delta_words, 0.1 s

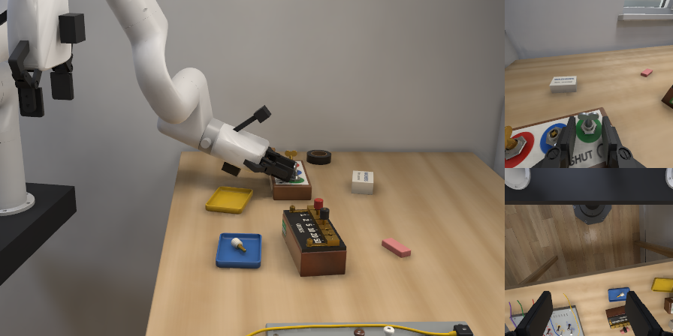R -283 222 900, 0 100 0, 15 0 99, 89. L 71 464 1305, 92 35 -20, -22 2 -97, 35. Camera 520, 1 34 94, 100 -2 0

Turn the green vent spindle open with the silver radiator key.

R right 0 L right 2 up 2 away 2 tipaway 1 cw 6 tipleft 2
